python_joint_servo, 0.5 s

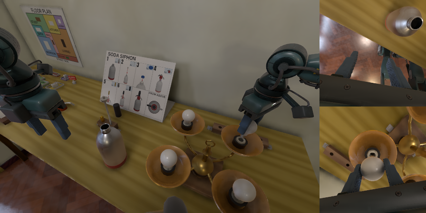R joints 105 54 -100 108 -82 89 -160, 439 -237 201, 1 0 -100, -56 83 -1, 45. L joints 122 75 -106 128 -75 97 -133, 331 302 247, 0 0 -100, -9 -100 0, 62. Torso joints 350. Base. Camera 114 7 528, 77 7 -63, 9 -100 0
right.servo_j([1.825, 0.939, -1.745, 1.892, -1.429, 1.548, -2.798])
right.gripper.move(0.045)
left.servo_j([2.131, 1.317, -1.844, 2.234, -1.301, 1.701, -2.317])
left.gripper.move(0.062)
torso.move(0.350)
base.move(0.000, 0.000, 0.000)

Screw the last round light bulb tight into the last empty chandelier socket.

right.servo_j([1.785, 0.943, -1.760, 1.904, -1.468, 1.509, -2.792])
right.gripper.move(0.043)
